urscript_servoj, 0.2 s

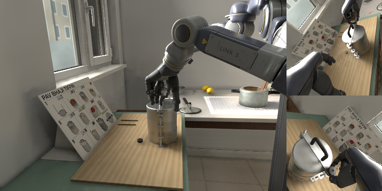R joints 42 89 -110 119 41 -55 71, 435 -78 189, 3 1 -100, 91 41 3, 10, tips 9 29 125, 19 62 125, 6 45 70, -10 41 63, -22 41 56. L joints 82 62 -78 118 79 -77 -15, 401 234 247, 0 0 -100, -71 70 0, 84, tips 15 3 124, 23 -96 125, 7 -97 126, -10 -40 66, -21 -39 60. Torso joints 634. Base. Camera 354 830 429, 18 -95 -25, -98 -18 -5
servoj([0.7407, 1.5599, -1.9154, 2.0728, 0.7229, -0.9539, 1.2396]) # right
rq_move(229) # right
set_thumb([0.009, 0.029, 0.125]) # right
set_index([0.019, 0.062, 0.125]) # right
set_middle([0.006, 0.045, 0.070]) # right
set_ring([-0.010, 0.041, 0.063]) # right
set_little([-0.022, 0.041, 0.056]) # right
servoj([1.4309, 1.0876, -1.3529, 2.0644, 1.3832, -1.3397, -0.2565]) # left
rq_move(32) # left
set_thumb([0.015, 0.003, 0.124]) # left
set_index([0.023, -0.096, 0.125]) # left
set_middle([0.007, -0.097, 0.126]) # left
set_ring([-0.010, -0.040, 0.066]) # left
set_little([-0.021, -0.039, 0.060]) # left
set_torso([0.634])
set_base([0.000, 0.000, 0.0000])

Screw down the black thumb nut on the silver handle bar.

servoj([0.7393, 1.5604, -1.9142, 2.0738, 0.7233, -0.9559, 1.2414]) # right
rq_move(255) # right
set_thumb([0.018, 0.043, 0.121]) # right
set_index([0.018, 0.051, 0.121]) # right
set_middle([0.006, 0.045, 0.069]) # right
set_little([-0.021, 0.041, 0.056]) # right
servoj([1.4319, 1.0873, -1.3530, 2.0645, 1.3835, -1.3397, -0.2573]) # left
set_index([0.024, -0.096, 0.125]) # left
set_middle([0.007, -0.096, 0.126]) # left
set_ring([-0.010, -0.040, 0.065]) # left
